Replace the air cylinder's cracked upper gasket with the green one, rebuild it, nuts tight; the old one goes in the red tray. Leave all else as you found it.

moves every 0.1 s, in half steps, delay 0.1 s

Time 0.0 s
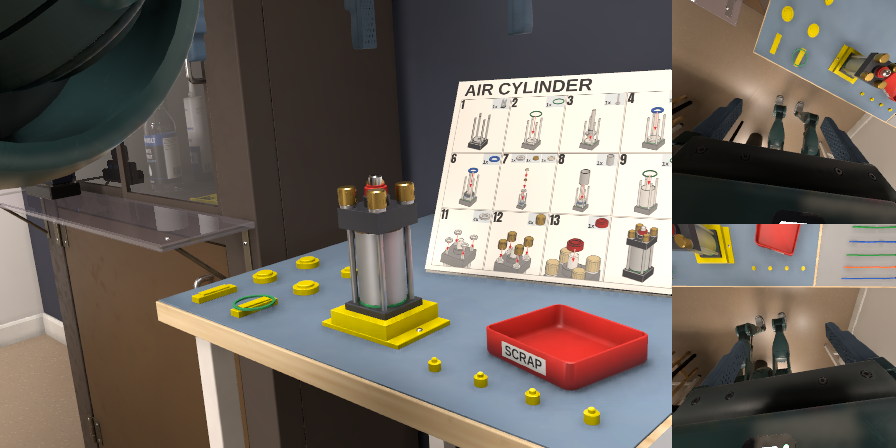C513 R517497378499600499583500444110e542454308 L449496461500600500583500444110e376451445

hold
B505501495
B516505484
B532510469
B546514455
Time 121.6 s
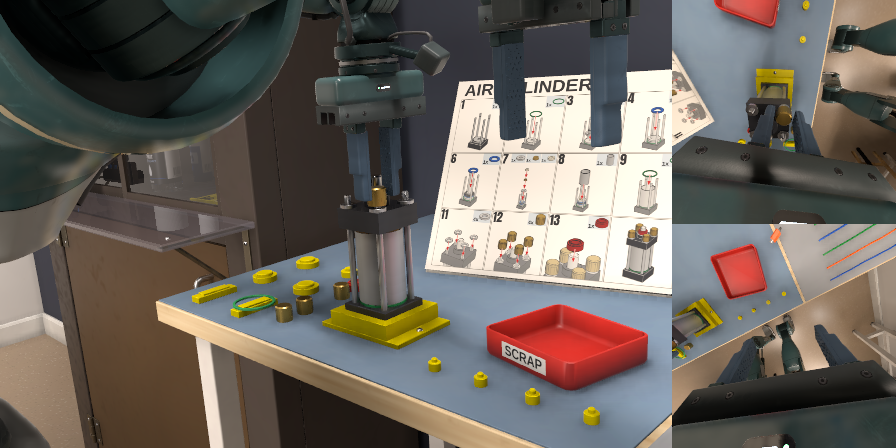C513 R539517381500600500548500412082e548462306 L508537437500600500410500456027e446471478

L500500500500616500500
L500500500500616500500
L500500500500616500500
L500502500500616500500
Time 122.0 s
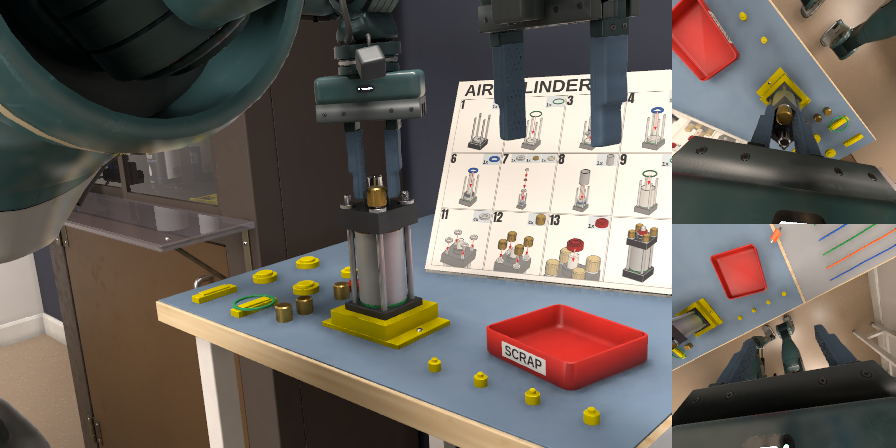C513 R539517381500600500548500412082e548462306 L508536437500600500407500535027e446473479

L500502500500616500500e503504499
L500500500502616501500
L500500500500616500500
L498500499499616502500
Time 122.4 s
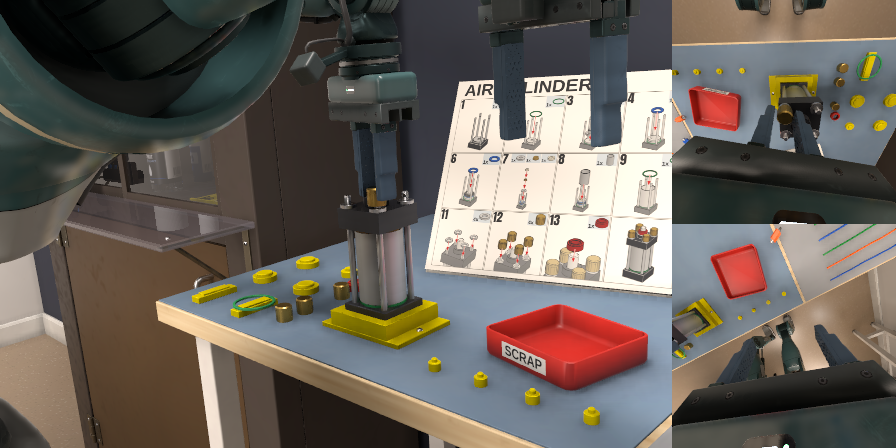C513 R539517381500600500548500412082e548462306 L508537437500600500463500593027e446474479

L500500500500616500500
L500500500500616500500
L500502500500616500500
L500500500499616502500
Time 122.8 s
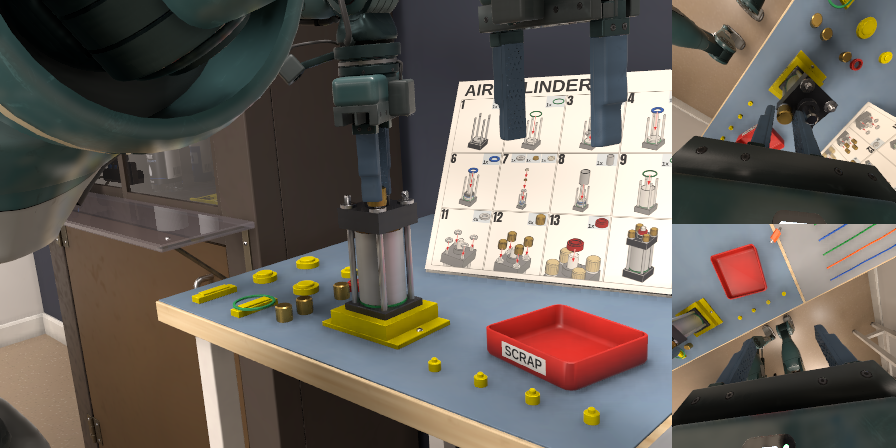C513 R539517381500600500548500412082e548462306 L508537437500600500543500590027e446477480

L500500500500616500500
L500500500500616500500
L500502500500610500500
L500500500500570500500
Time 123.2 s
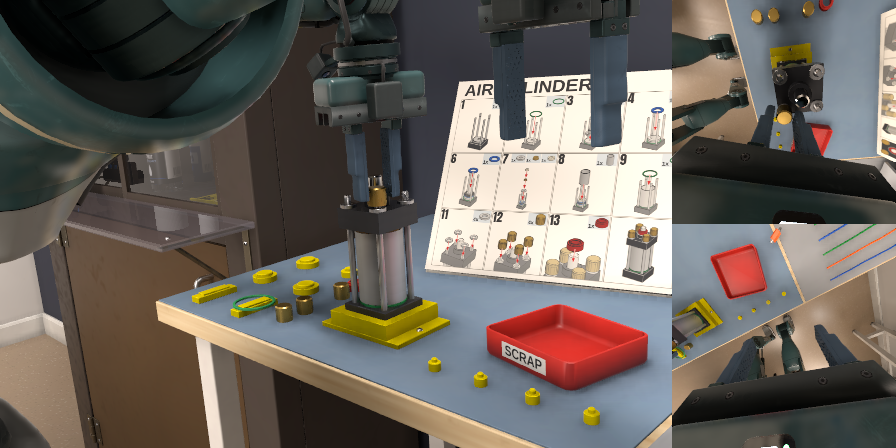C513 R539517381500600500548500412082e548462306 L508537437500600500596500529027e446478480

L500500500500528500500
hold
L500500500500500500494
hold
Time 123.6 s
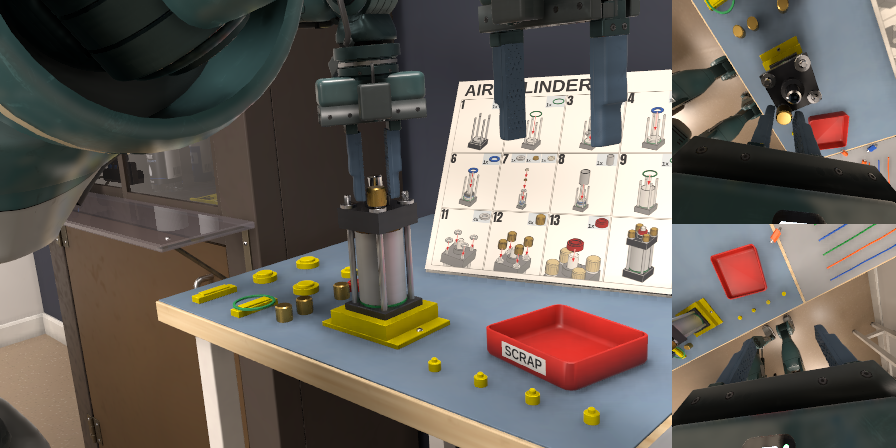C513 R539517381500600500548500412082e548462306 L508537437500600500600500508027e446479480

hold
L500500500500500500494
hold
hold
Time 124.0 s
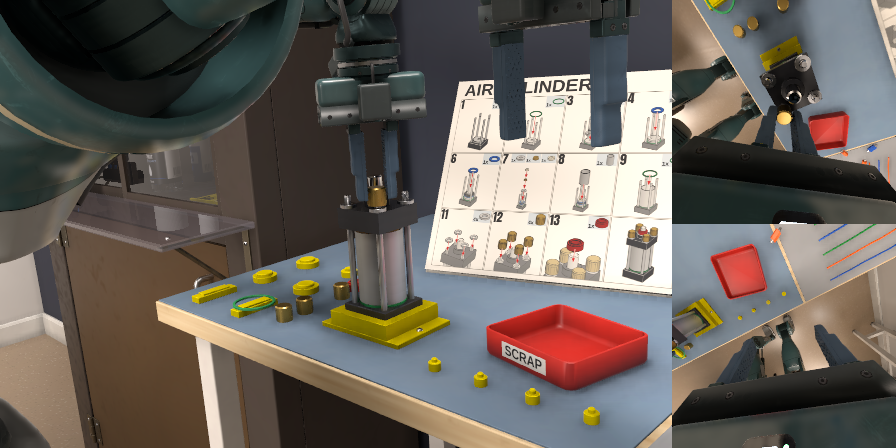C513 R539517381500600500548500412082e548462306 L508537437500600500600500508021e446479480

L500500500500492500500
L500500500500454500500e501488498
L502500501500414500500
L500500500500392500500
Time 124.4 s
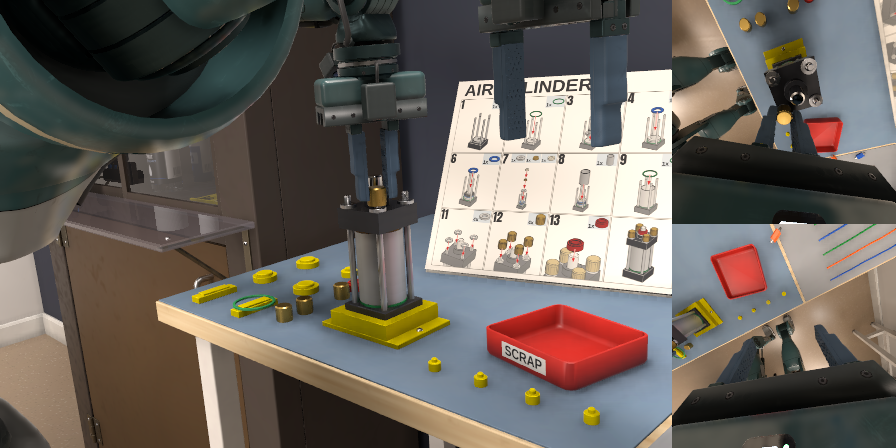C513 R539517381500600500548500412082e548462306 L508537437500600500596500528021e446478480

L500500500500388500500
L500500500500388500500
L500500500500386500500
L500500500500386500500
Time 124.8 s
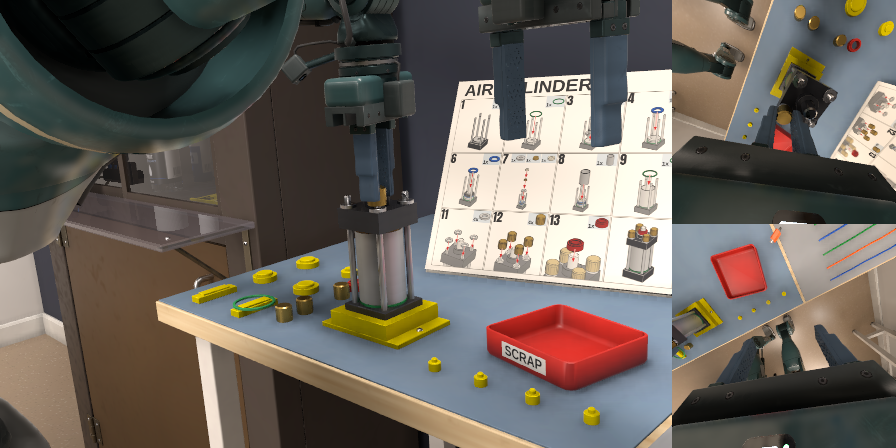C513 R539517381500600500548500412082e548462306 L508537437500600500547500588021e446477480

L500500500500386500500
L500500500501388498500
L498498499501388498500
L498498499500388500500e498486499
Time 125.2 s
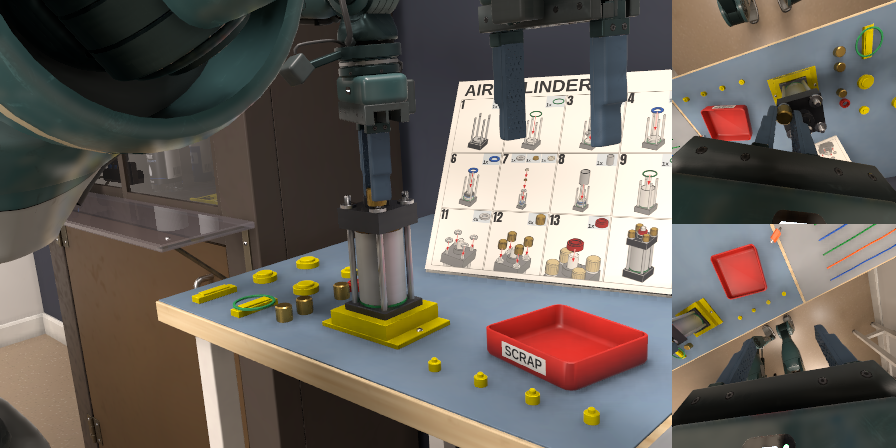C513 R539517381500600500548500412082e548462306 L508537438500600500468500595021e446476480

L499498497500388500500
L501498498500386500500
L501498498500386500500
L501500498500388500500
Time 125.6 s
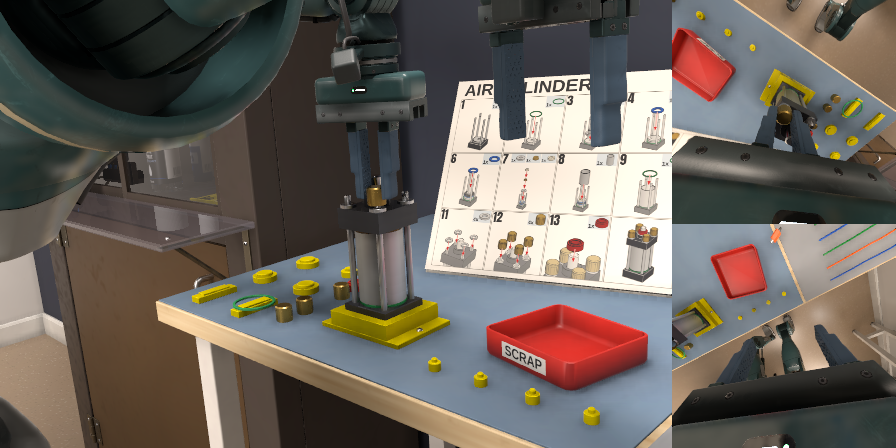C513 R539517381500600500548500412082e548462306 L508537438500600500409500542021e446473479

L501500498500388500500
L501500498499386497500e499484497
L501498498499394497500
L501494498500432500500
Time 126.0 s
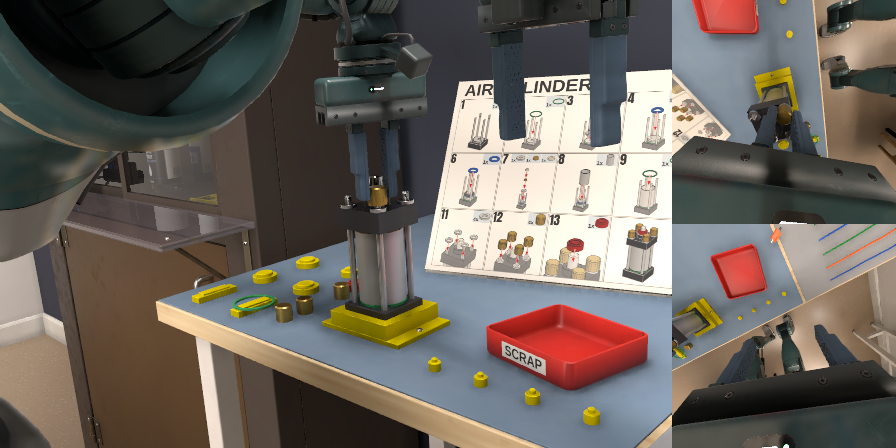C513 R539517381500600500548500412082e548462306 L508537438500600500404500474021e446471479

L501490498500474500500
hold
hold
hold
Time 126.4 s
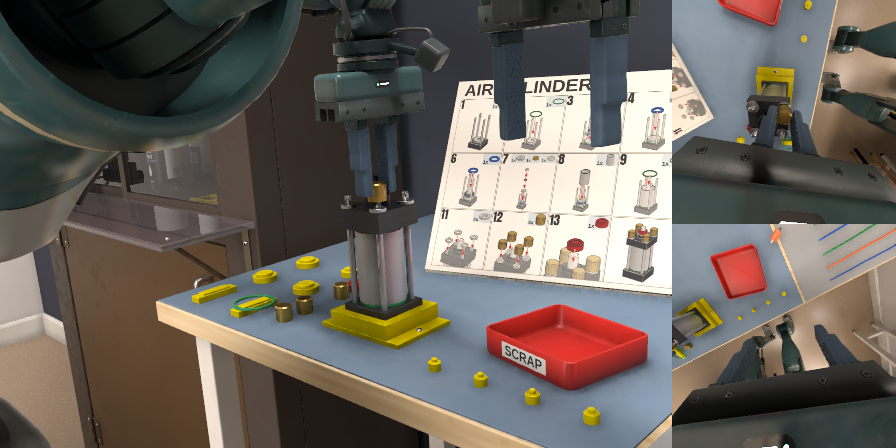C513 R539517381500600500548500412082e548462306 L508536438500600501416500446021e446469478

hold
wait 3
L500486500
L500470500500502500500
L498454504500514500500
